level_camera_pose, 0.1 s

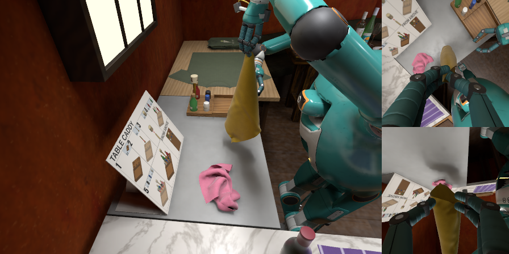R 255 516 916, -29 57 -77, 93 -1 -36, 34, tips 0 -27 145, 12 25 146, -12 25 146. L 181 252 739, -9 99 9, 75 1 66, 0, tips 0 6 146, 12 0 146, -12 -4 148. Base. Camera 711, -2 61 79, 100 4 0
R564629479471557423593499464034t500500500i500500500m500500500 L545563435491599509575501566000t500500500i500500500m500500500 B500500500

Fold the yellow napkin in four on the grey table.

Ri500501500 L544563435490599508563501578000t500484492i500510495m500515493
